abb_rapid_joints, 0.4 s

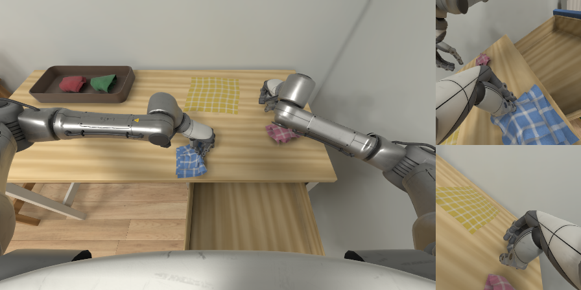R joints 38 46 -51 114 17 -73 64, 671 -188 943, 17 1 -98, 98 7 17, 31, tips 15 27 134, 25 74 135, 7 74 136, -11 75 131. L joints 57 51 -79 124 63 -47 1, 487 56 877, -1 6 -100, -9 99 6, 0, tips 16 -38 136, 26 -52 135, 7 -55 137, -12 -51 132. Torso joints 773. Base. Head 0 56. Camera 127 0 1459, 56 0 -83, 0 -100 0
T_ROB_R: MoveAbsJ [38.3,46.4,-51.4,114.3,17.2,-72.7,64.1], vmax, fine, tool0;
T_ROB_R: g_MoveTo 31.2;
T_ROB_R: Set_thumb [14.7,27.0,134.3];
T_ROB_R: Set_index [24.5,74.3,135.5];
T_ROB_R: Set_middle [6.5,74.5,135.8];
T_ROB_R: Set_ring [-11.2,74.9,131.1];
T_ROB_L: MoveAbsJ [57.0,51.3,-79.4,124.1,63.1,-46.6,1.1], vmax, fine, tool0;
T_ROB_L: g_MoveTo 0.0;
T_ROB_L: Set_thumb [16.3,-37.6,135.8];
T_ROB_L: Set_index [25.8,-52.0,134.9];
T_ROB_L: Set_middle [6.8,-54.5,136.7];
T_ROB_L: Set_ring [-11.6,-51.4,131.8];
Set_torso [772.7];
Set_base [0.0,0.0,0.0];
Set_head [0.1,55.9];

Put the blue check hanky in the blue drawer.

T_ROB_R: g_MoveTo 30.9;
T_ROB_R: Set_thumb [14.2,27.0,134.2];
T_ROB_R: Set_ring [-11.2,75.0,131.1];
T_ROB_L: MoveAbsJ [57.5,51.9,-79.1,124.7,64.0,-46.8,1.0], vmax, fine, tool0;
T_ROB_L: Set_thumb [19.2,-59.0,129.0];
T_ROB_L: Set_index [23.0,-43.9,131.6];
T_ROB_L: Set_middle [6.5,-47.5,133.6];
T_ROB_L: Set_ring [-11.6,-52.1,131.7];
Set_base [0.0,-0.1,0.0];
